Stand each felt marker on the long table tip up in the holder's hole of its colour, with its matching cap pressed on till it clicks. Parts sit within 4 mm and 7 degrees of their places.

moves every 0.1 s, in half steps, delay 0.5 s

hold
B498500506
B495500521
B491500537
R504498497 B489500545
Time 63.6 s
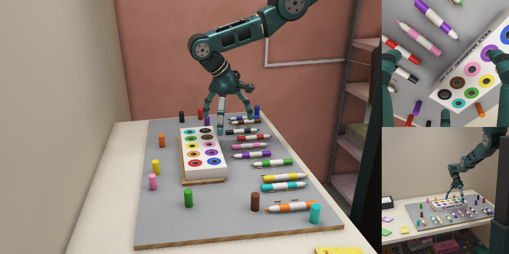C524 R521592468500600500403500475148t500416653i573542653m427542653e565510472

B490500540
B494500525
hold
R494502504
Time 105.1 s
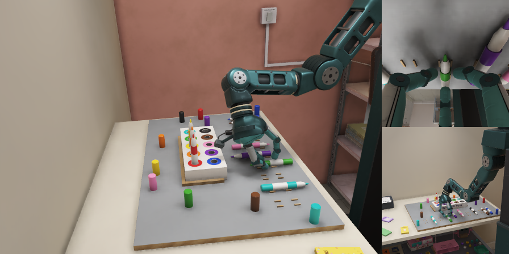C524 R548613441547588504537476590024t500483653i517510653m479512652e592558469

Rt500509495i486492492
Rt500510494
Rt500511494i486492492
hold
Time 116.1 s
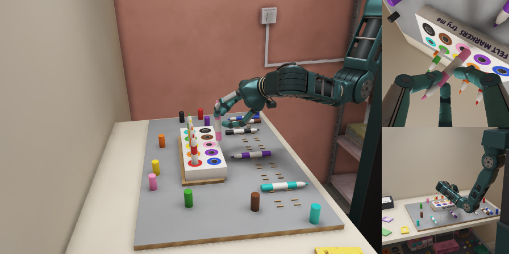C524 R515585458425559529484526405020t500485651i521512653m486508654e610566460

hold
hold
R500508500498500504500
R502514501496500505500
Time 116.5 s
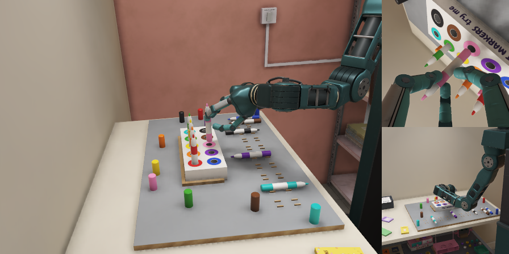C524 R511586457424556532488536408020t500485651i521512653m486508654e608565459

R502514501496500503500
R500512500499500502500
R500514500
R500514500
R500508500
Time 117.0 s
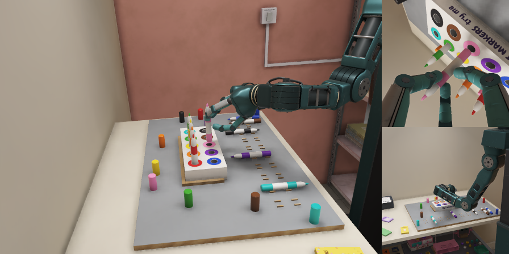C524 R511587458423555532487535407020t500485651i521512653m486508654e609566459

hold
R500500500
hold
R500502500t500500501m501499499
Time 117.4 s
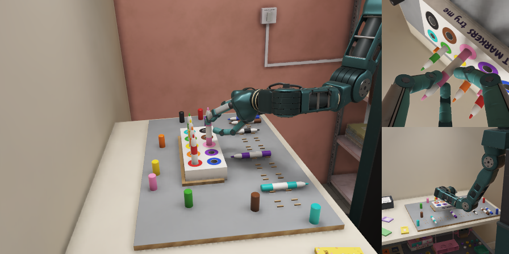C524 R511590458422555531487534407020t500485651i521512653m486508654e609566459

R500516500m501500500
R500528500t500500499m500500499
R500530500t500500499i501501500m500500499
R500526500t500499499i502501500m499501500
R501516498t500498500i503502500m498501500
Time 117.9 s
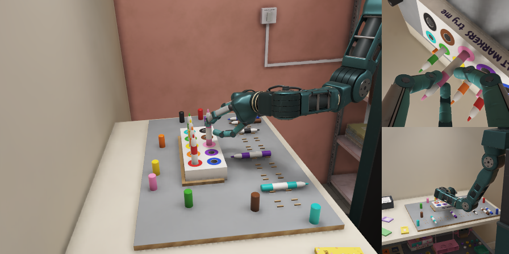C524 R511591458422555531487534407021t500485652i521512653m486508654e609566459

R504506497t500494500i505503500m495503500
R508498497t500494500i502501500m494504499
R513494495i499500500m496503499
R521490492i497498499
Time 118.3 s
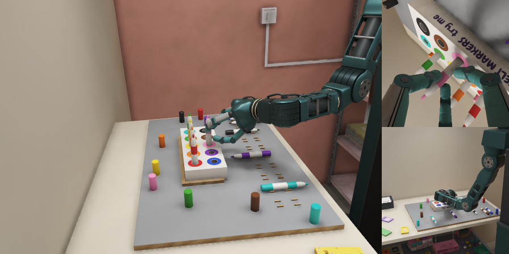C524 R511597458422555531486534407024t500483652i522513653m484509654e609566459

R529486489501500498500t500499501i496498500
R532488488499498484500
R528496491497494468500i498499500
R523504493497490450500
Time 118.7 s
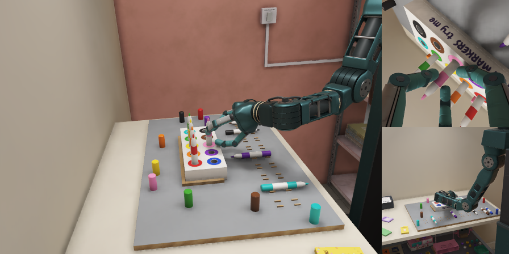C524 R513597457422555531487534407034t500477652i525514653m479512653e610566459

R520508494497488437500
R518510495496486432500
R519514498495482431500
R520516500492480432500
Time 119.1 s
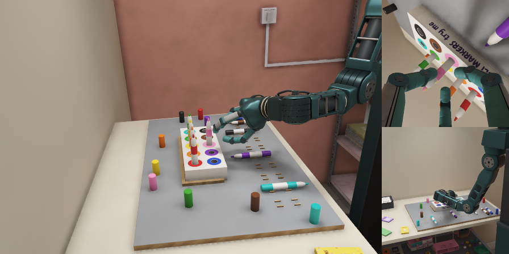C524 R519595454429564529493534406032t500476653i522512653m478512653e613567460

R520516500489480433500
R519516502487478432500
R518516504487478434500
R517516506486478440500
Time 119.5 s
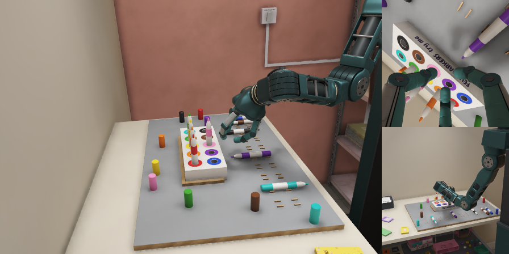C524 R525599453466592520519528406032t500476653i521512653m478512653e604563458

R517514506485480447500
R515510505487482456500
R514506504491486467500
R508504502495492482500
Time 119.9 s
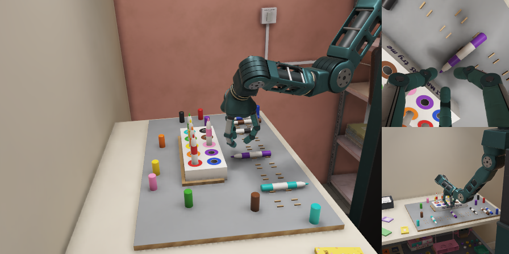C524 R530602453513599509542503409032t500476653i521512653m478512653e590555458

hold
hold
R500512500
R502526501
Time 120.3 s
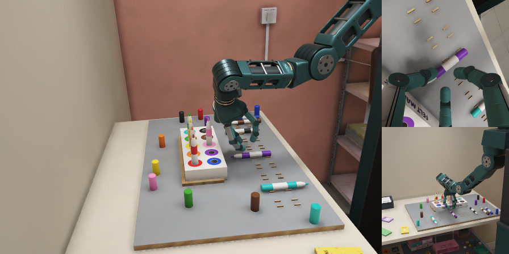C524 R535605454545589504551478417032t500476653i521512653m478512653e580546459

R500532500
R500530500
R500524500
R500516500
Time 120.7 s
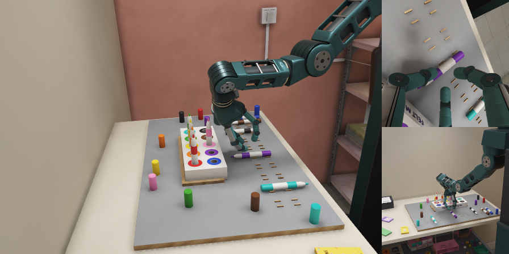C524 R535606454547588504551476417032t500476653i521512653m478512653e579545459

hold
R498502499
hold
hold
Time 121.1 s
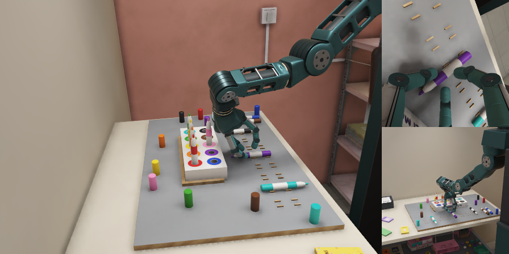C524 R536612454547588504551476417032t500476653i521512653m478512653e579544459

Rt500510500m508495500
hold
Rm508495500
Rm505497499
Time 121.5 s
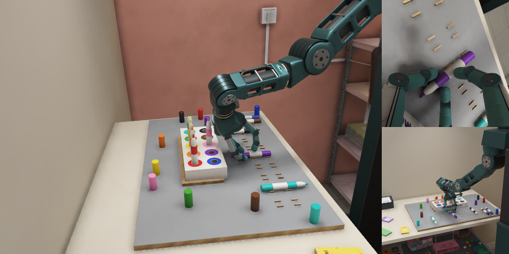C524 R535613454547588504551476417032t500476653i521512653m478512653e578544458

Rt500505498m508495498
Rt500507497m511493496
Rt500508496m512493495
Rt500509496m514492493
Rt500510495m514492492
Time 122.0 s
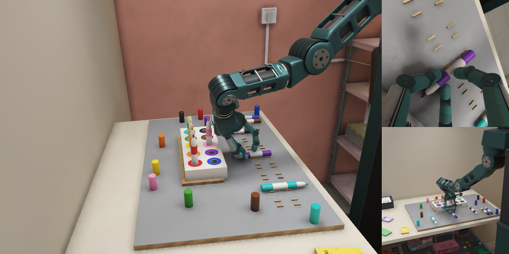C524 R535613454547588504551476417023t500484653i521512653m484509654e578544458

Rt500511495
hold
hold
R500486500
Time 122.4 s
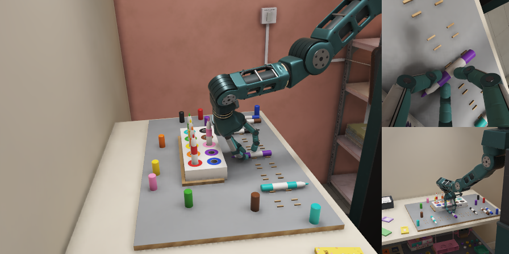C524 R535613454547588504551476417021t500485653i521512653m485508654e578544458

R498472499500500504500
R491462496499500517500
R486458493499502530500
R480452491499502546500
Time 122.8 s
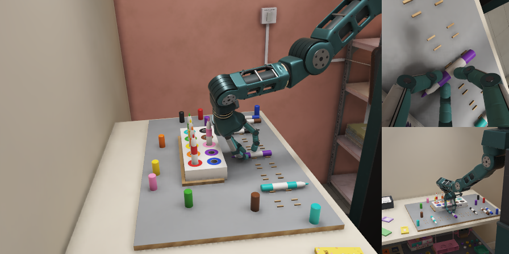C524 R535613454547588504551476417020t500486653i521512653m486508654e578544458

R476448489498502556500
R475446488496502565500
R473446487495502568500
R471448486494502570500
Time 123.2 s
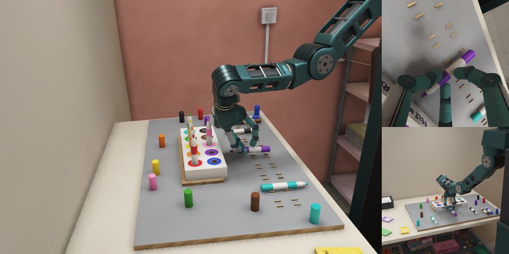C524 R533606453535594503553483417020t500486653i521512653m486508654e584550460

R468452487496502571500
R470460488494502570500
R472468489493500572500
R474482490492498569500
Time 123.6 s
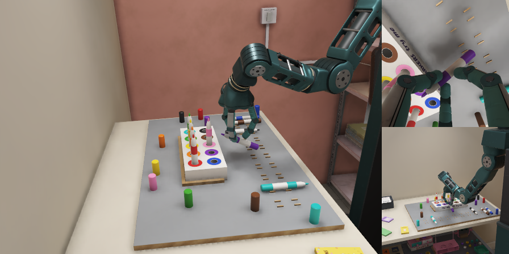C524 R526594451489599501554507416020t500486653i521512653m486508654e599561461

R477496492492498565500
R480510495492496554500
R485518495494494541500
R492514498496496522500
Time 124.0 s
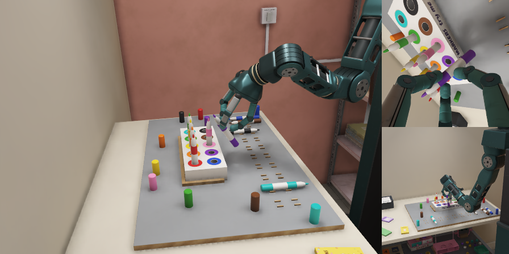C524 R518585448439579497543530415020t500486653i521512653m486508654e614569465

R498506499
R500500500497500501500
hold
hold
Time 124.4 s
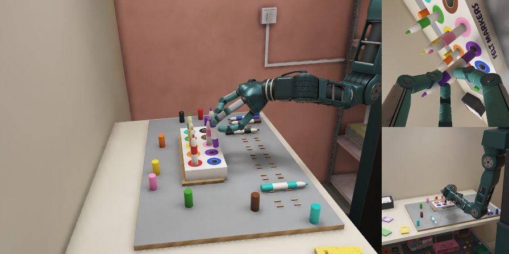C524 R513585447413549492531541414020t500486653i521512653m485508654e625573470

R498506499502500501500
R498512499
R500514500
R500514500
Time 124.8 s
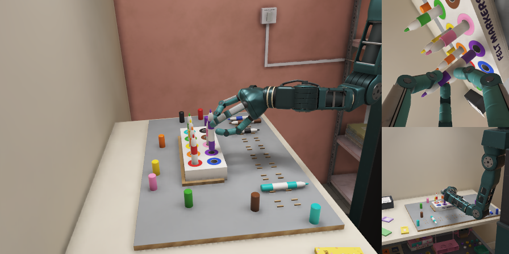C524 R513585447412546490530541414020t500486653i521512653m485508654e626573471

R500514500
R500514500
R500510500
hold
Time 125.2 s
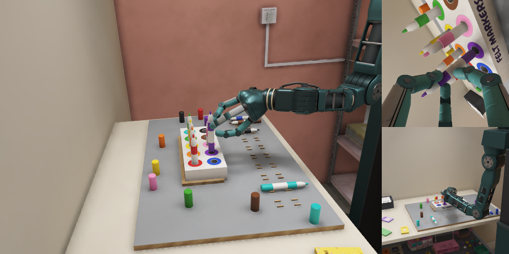C524 R513587447411545491530542414020t500486653i521512653m485508654e626573471

hold
hold
R500514500t500501500m501499499
R500530500t500501500m501500500
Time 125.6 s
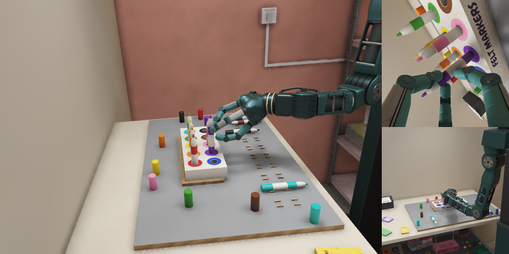C524 R513590447411545491530542414020t500486653i521512653m485508654e626573471

R500532500t500499500i501501500m499500500
R500526500t500499499i502501500
R502516501t500498499i503502500m499501499
R504506500t500497499i503502500m498501499
R509498500t500491500i505503500m493504499
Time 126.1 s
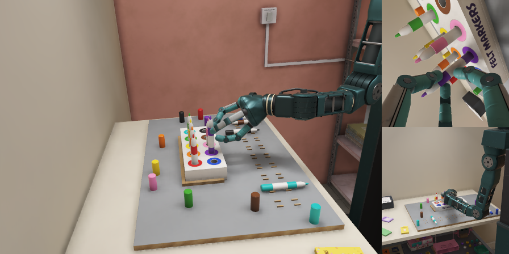C524 R513592447411545491530542414021t500485653i521512653m484509654e626573471

R514494502t500492500i503502500m494503499
R525490503t500495500i501500500m497502499
R533486500502498501500i498499500
R547490484512488493500i496498500
